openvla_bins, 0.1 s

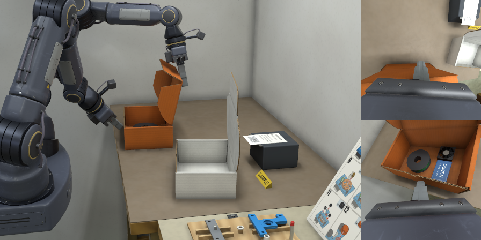R -209 17 1675, 50 51 70, 51 48 -72, 0. L 14 -125 1663, 20 97 12, 7 10 -99, 0. Base. Camera 1459, 0 -95 -32

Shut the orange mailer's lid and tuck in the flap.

128 128 128 128 128 128 0 115 128 126 127 125 136 1 128 128 128
